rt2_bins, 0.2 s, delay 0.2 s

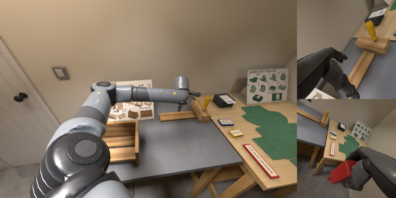R 500 -384 314, 0 0 -100, 92 39 0, 35, tips 7 20 122, 26 71 124, 6 71 124, -14 43 56. L 673 308 184, 0 0 -100, -91 -41 0, 96, tips 17 12 122, 29 -104 124, 6 -106 125, -18 -106 121. Base. Head 44 36. Camera 114 60 645, 58 56 -59, 69 -72 0

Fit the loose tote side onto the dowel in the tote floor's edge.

0 128 128 128 128 128 128 201 128 128 128 128 128 128 128 128 128 128 128 128 141 135 99 128 128 155 0 128 128 128 128 128 128 128 128 128 128 128 128 128 128 128 128 128
